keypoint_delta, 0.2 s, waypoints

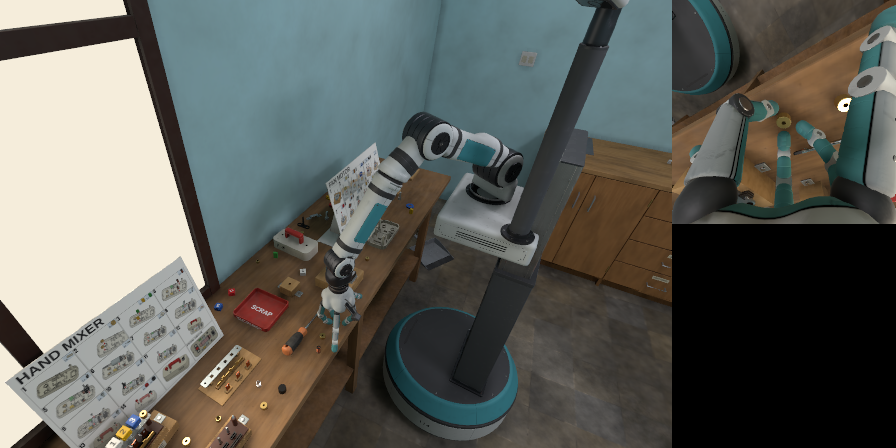R 20 938 740, 0 100 0, -92 0 38, 32, tips 0 -24 147, 112 -36 130, 14 19 146, -14 19 146, -110 -36 132. Base. Camera 958, 1 60 80, 100 -2 0

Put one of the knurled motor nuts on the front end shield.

R500502500504500498496500502t500500500i502499498m500500501r500500501l497499496 B500500500
